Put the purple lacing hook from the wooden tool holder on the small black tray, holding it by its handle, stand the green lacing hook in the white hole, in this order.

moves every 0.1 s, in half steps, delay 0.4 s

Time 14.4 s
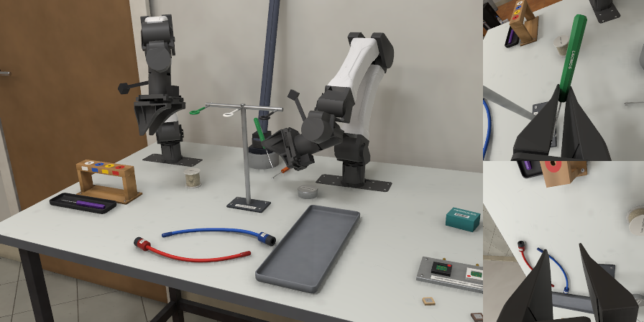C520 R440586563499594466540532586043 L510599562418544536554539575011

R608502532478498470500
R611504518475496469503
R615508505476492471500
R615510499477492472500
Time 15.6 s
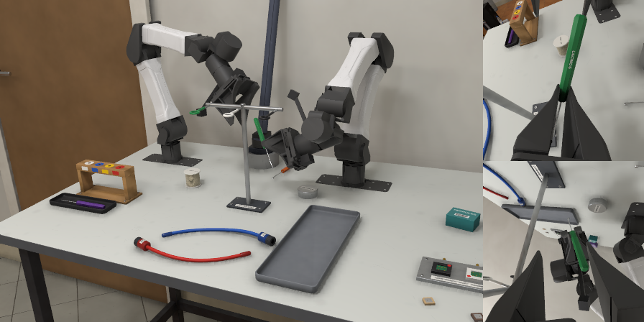C520 R500585576548558435554538575055 L510599562418544536554539575011

R516508496496502500497
R526508490491504499491
R540512483487504501500
R546516474485506499490
R541524467485506501500
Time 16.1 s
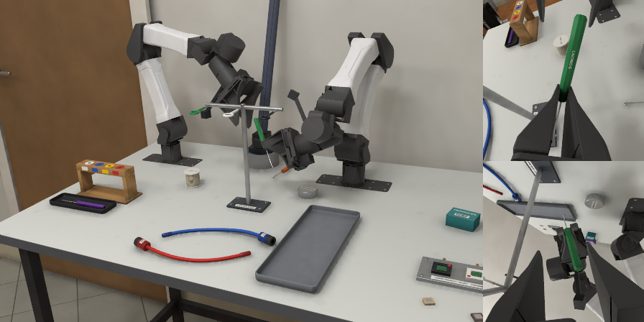C520 R502585576550557435554538575055 L510599562418544536554539575011

R527526464490506502496
R515526473
R512522487498500501500
R505518492
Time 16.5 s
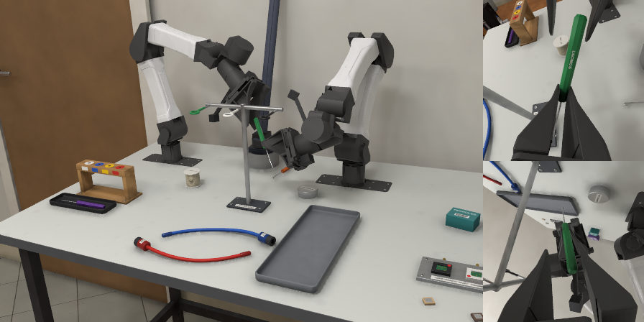C520 R509586573549551429556543570036 L510599562418544536554539575011

R502514493501500502500
R499512496
R499510496501500502468
hold
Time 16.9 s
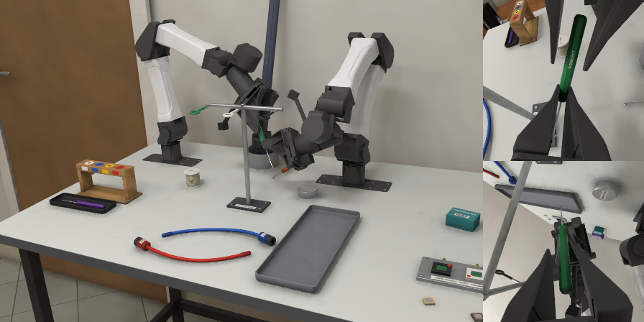C520 R513589568547548426558546567032 L510599562418544536554539575011

hold
hold
R499510498 L500496504501500502525
hold
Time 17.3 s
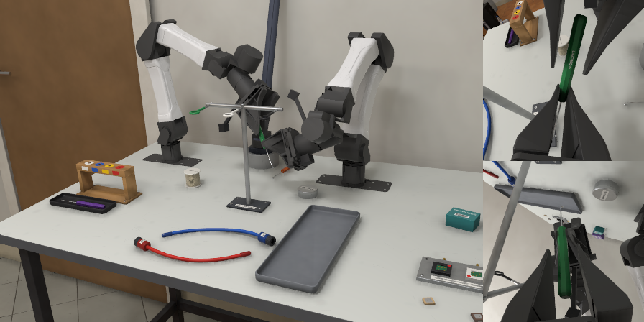C520 R513590568547548426559546567030 L510599562418544536554539575011

hold
L501498502501502502500
L503498501
L510494492501500502500
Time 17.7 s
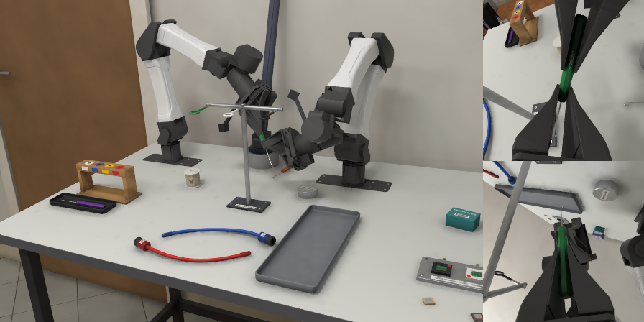C520 R513590568547548426559546567011 L510599562418544536554539575022

L521486481500498500500
L534474472
L543466471
L539470479499500503500
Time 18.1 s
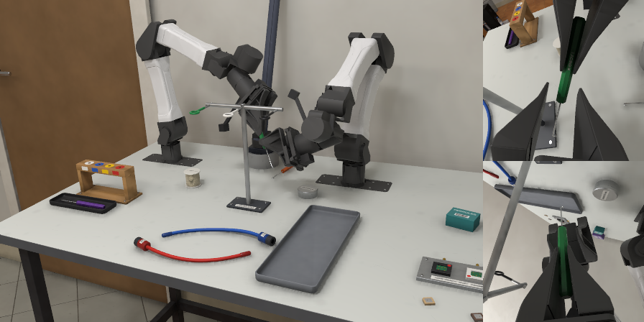C520 R513590568547548426559546567011 L511599563418543536554540574036

L531476486
L517484494499502503500
hold
hold
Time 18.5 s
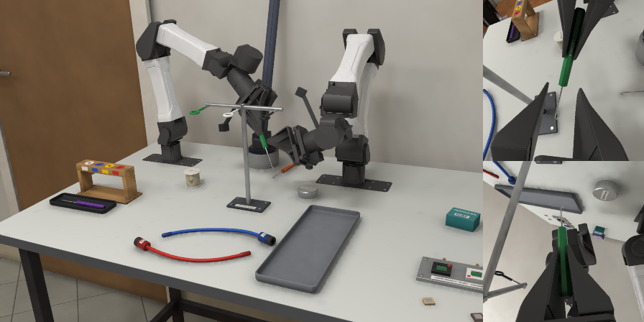C520 R513590568547548426559546567011 L517597559418545535554539575036

R491492505504502499500 L500496496
R478474515509504496500
R448464526518510495500
R423454529523516493500
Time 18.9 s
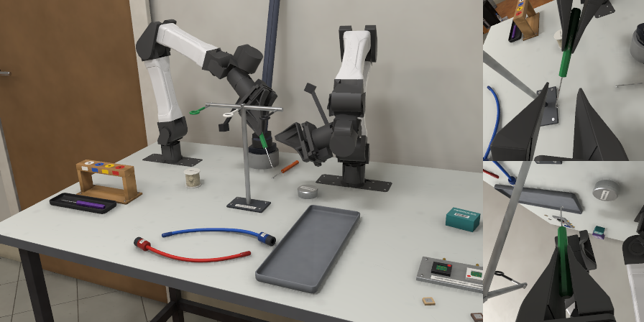C520 R513590568547548426559546567011 L521594557418544536554539575036

R401454527526522495500
R386458522525526497500
R379468514524530502500
R379476509525530503500
